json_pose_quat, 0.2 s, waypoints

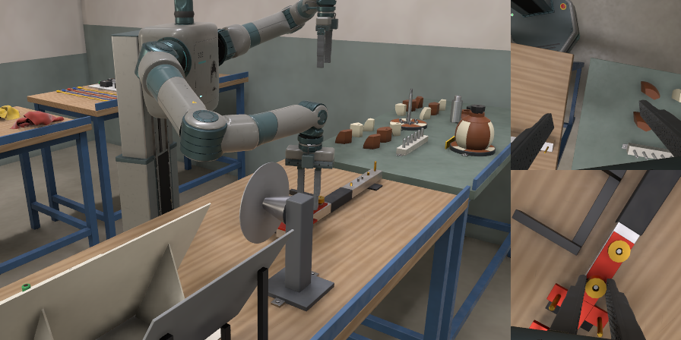R 542 -268 62, 0 0 -100, 100 7 0, 29. L 447 377 370, 0 0 -100, 0 100 0, 128. Base. Camera 830 -1605 648, -30 89 -33, 95 31 -1
{"right": {"position": [0.542, -0.268, 0.062], "rotation": [0.001, 0.682, 0.731, -0.001], "gripper": 0.029}, "left": {"position": [0.447, 0.377, 0.370], "rotation": [0.001, 0.000, -1.000, 0.000], "gripper": 0.128}, "base": [0.000, 0.000, 0.000]}

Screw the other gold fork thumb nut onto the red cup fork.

{"right": {"position": [0.541, -0.269, 0.061], "rotation": [0.000, 0.864, 0.504, -0.002], "gripper": 0.000}}
